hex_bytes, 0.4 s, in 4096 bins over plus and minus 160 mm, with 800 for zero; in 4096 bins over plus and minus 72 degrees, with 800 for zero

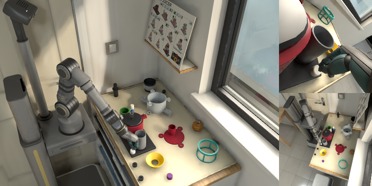R -38 1113 948, 1 100 0, 92 -1 -39, 0, tips 13 34 105, 18 42 105, 4 41 105. Base. Camera 1177, 0 62 78, 100 0 0

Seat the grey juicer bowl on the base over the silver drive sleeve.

7FD7FE7F08047FC809FFF800800800800800800800800800800800800
